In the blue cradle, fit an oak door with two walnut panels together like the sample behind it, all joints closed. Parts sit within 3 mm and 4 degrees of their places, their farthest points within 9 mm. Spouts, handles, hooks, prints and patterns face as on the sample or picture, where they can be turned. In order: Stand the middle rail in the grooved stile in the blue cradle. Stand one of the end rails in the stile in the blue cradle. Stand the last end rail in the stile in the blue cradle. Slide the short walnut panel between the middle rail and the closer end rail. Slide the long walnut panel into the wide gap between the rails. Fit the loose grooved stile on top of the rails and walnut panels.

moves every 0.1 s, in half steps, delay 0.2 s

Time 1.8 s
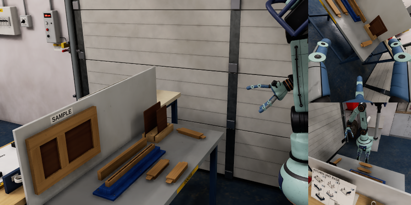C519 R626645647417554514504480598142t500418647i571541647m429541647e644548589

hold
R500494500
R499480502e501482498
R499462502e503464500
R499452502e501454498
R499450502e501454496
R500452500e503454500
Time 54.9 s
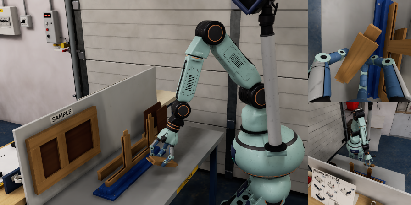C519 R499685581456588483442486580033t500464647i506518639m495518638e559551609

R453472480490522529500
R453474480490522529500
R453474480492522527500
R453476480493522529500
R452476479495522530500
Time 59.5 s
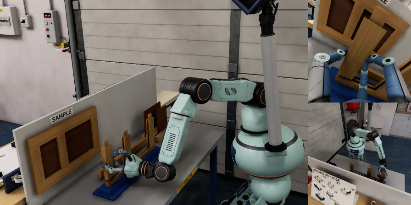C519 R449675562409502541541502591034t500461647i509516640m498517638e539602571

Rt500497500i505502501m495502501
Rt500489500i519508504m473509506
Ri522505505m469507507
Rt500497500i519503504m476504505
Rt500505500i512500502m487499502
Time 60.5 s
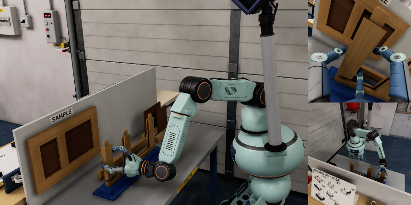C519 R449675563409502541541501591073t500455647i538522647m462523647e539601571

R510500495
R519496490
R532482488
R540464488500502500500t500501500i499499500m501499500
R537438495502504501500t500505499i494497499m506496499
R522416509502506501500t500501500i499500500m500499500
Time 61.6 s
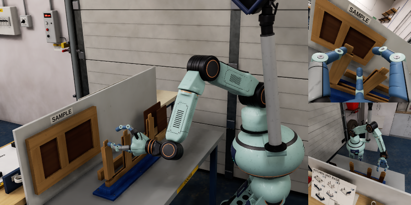C519 R457649566411501545545500589070t500457647i537522647m463521647e547580574

R466500539500504500500
R480514523
R492520509
R497524503
R500524500
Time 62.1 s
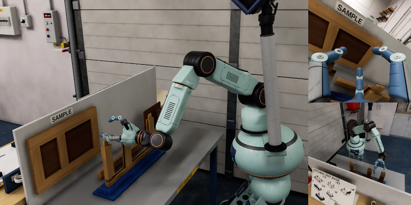C519 R448646576412501548548499588070t500457646i537522646m463521647e544577581

R500528500
R500534500
R500540500
R498538499
R500530500
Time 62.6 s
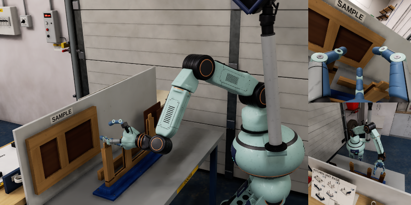C519 R448651576412501548548503588070t500457646i537522646m463521647e542581580

R500530500
hold
hold
R498520499t500500501
R498510499
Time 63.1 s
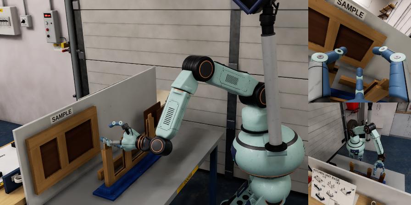C519 R448652576412501548548506588070t500457646i537522646m463521647e542582580

R498488499514498493500
R499464502514496491500t500499500
R502438507510490485500
R505420515507484480500
R509412526508480475500
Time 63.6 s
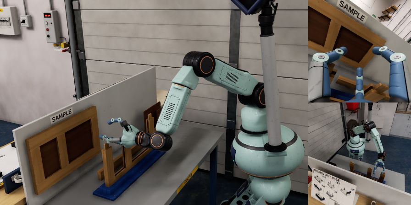C519 R448647576411504546546498589070t500457647i537522646m463521647e544578582

R511416539508478473500
R518428556508478470500
R524440572511478470500t500507499i495497500m505497500
R529460585512478471500t500513499i490494500m510494500
R531476592514480469500t500512500i490494500m510494500
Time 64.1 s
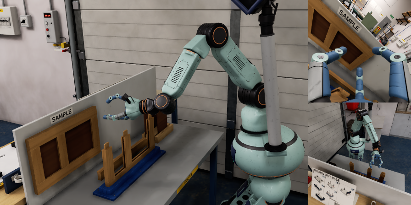C519 R451626587407524529525482595070t500457647i537522646m463521647e560552600

R531492594515482468500t500512500i490494500m510494500
R533504593514482469500t500502500i498499500m502499500
R536512596514482469500t500510496i487492495m513493495
R537516597514482469500t500504500i496498500m504498500
R539520595511480470500i498498501
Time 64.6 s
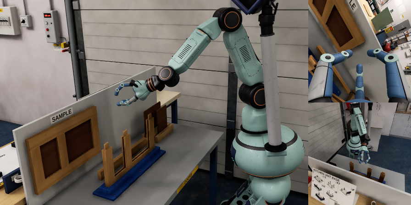C519 R460623612413547516499466594042t500472646i525515646m474515646e578539618

R538524593510480471500t500502500i496497499m504497499
R530522575507484477500t500517492i478487488m522487488
R523520555506490481500t500505499i494497498m506496498
R518518546503492484500t500494503i507504504m493504504
R517516544502490489500
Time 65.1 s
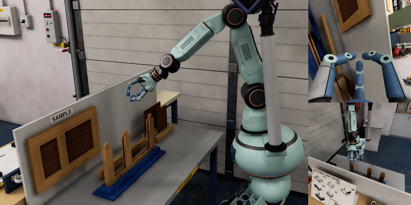C519 R470628635425566507474460588007t500486642i509505640m491505640e587536625

R525520557502486486500t500494502
R536526577502482480500i503502501m497502501
R543532591500478476500
R546536596498474475500
R546534593497474476500
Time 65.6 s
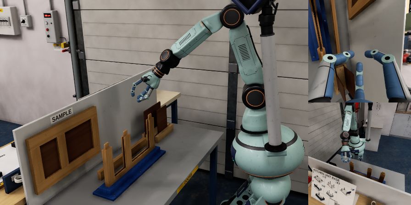C519 R478634651436577499456465583031t500477646i520511647m480511647e586536628

R548536593493472478500
R550536592489472479500
R548536590486472482500
R550536589483470485500
R551538587482468490500
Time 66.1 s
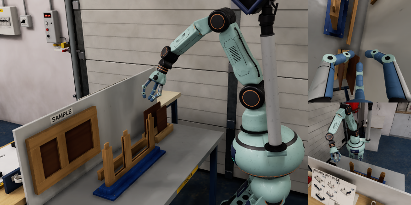C519 R491643676455587478430481569031t500477646i520512647m480512647e577541642

R548538579481470494500
R541538568480472496500
R533532553484476497500
R520524531490484499500
R512514513494492500500
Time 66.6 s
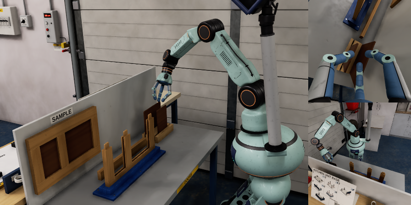C519 R504653697471583453413497548031t500477646i520512647m480512647e569556665

R505506504
hold
hold
R497506492500502497500
R495514488498506496500i499500500m501500500
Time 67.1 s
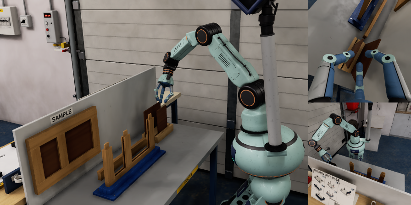C519 R506656700474581448410499544031t500477646i520512647m480512647e567561672

R493524486498506493500t500504499i495497498m506497498
R495534488498506493500t500500501i499500500m501500500
R497538492t500504499i494497498m506497498
R500538497t500499501i501501501m499501501
R501538498t500504498i496497498m504497498
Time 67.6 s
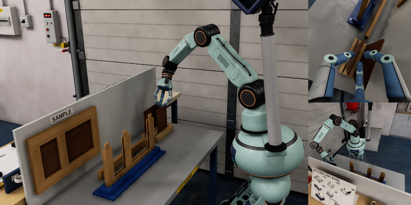C519 R505662697475582448412504548026t500478647i518511646m482510646e565563671

R500534500t500499500i502501501m498501501
R500524500t500505498i495497498m505497498
R500516500t500508497i490494496m510494496
R500506500t500511496i487492493m513492493
Rt500496502i505503502m495503502
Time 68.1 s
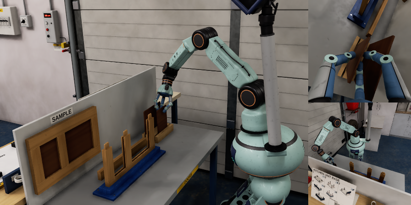C519 R505671696475582448412504548018t500482645i514508645m486508645e563567674

R500500500i508504504m496502504
Rt500507497i493495497m507495497
Rt500523487i473484480m526484480
Rt500532478i464479465m535480465
Rt500528480i470482470m529482470
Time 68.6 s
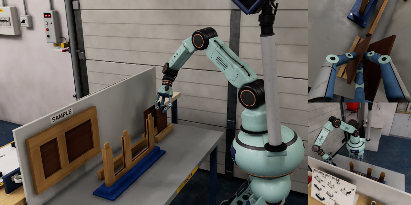C519 R505671696475582448412504548005t500486644i508505643m493505643e563567674

Rt500527481i471482471m529482470
hold
hold
R500490500
R500478500
R500460497
